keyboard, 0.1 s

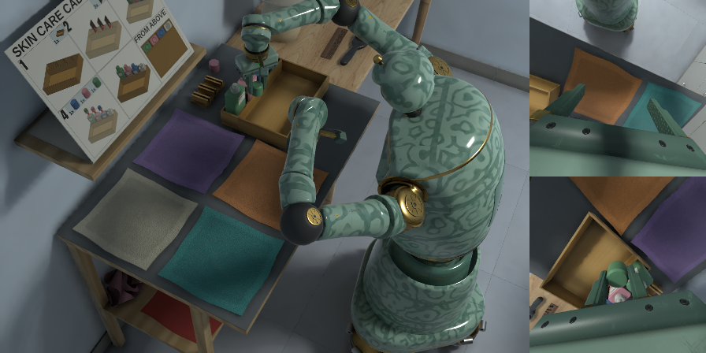R -13 1299 1322, 0 100 -1, -89 0 -45, 33. L 110 1294 1018, 0 100 0, -31 0 -95, 110. Base. Camera 1481, 1 79 61, 100 -1 0

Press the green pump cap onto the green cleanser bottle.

R> a15 w10 x33
